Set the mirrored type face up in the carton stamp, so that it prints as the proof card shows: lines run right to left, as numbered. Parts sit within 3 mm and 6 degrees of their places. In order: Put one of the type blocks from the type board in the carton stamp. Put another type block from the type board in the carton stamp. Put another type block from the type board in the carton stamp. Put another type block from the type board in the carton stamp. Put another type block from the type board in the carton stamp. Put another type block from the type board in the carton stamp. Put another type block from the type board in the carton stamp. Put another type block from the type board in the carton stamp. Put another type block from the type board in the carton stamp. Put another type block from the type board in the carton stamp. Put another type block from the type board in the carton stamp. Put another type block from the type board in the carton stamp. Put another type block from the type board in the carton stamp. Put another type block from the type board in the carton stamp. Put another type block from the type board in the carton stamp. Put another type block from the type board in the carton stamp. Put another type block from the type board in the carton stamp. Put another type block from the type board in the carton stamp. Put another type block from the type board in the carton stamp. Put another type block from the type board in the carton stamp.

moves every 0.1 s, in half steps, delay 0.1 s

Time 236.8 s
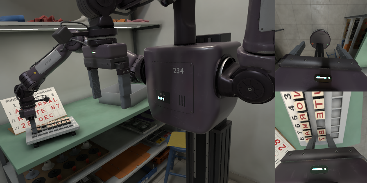C516 R359601460500600500554500416038e434494457 L482534349500600500432500573110e566458341

R510450511
R517450521
R523456531
R527464537
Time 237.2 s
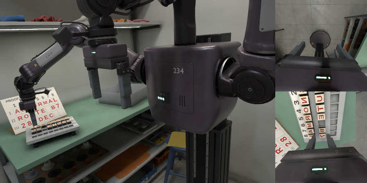C516 R361591463500600500554500416038e439488459 L482534349500600500432500573110e566458341

R531472543
R532478545
R534482546
R534486546500498500500
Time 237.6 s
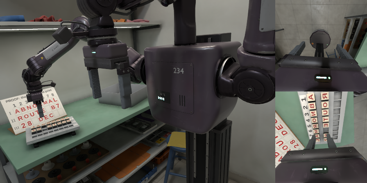C516 R367585473500600500554500416038e445482464 L482534349500600500432500573110e566458341

R535490549500486500500
R535494549501472498500
R535496549501466498500
R535496549502466501500
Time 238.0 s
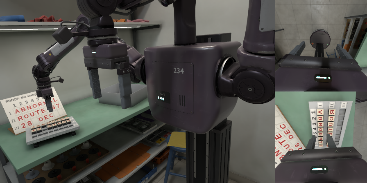C516 R374584483500600500565500424038e449479467 L483534349500600500432500573110e566458341

R535496549502466501500
R535498549500464500500
R535498549500466500500
R535498549500466500500
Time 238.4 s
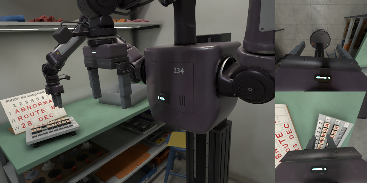C516 R381584495500600500583500445038e452477469 L483534349500600500432500573110e565458341

R536498547500466500500
R534498546500466500500
R533498548500466500500
R532498545500466500500
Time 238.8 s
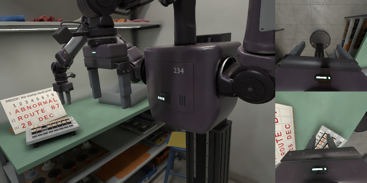C516 R388584505500600500595500469038e454476470 L482534349500600500432500573110e565458341

R528498539500466500500
R523498531500466500500
R517498521500466500500
R511498514500470500500
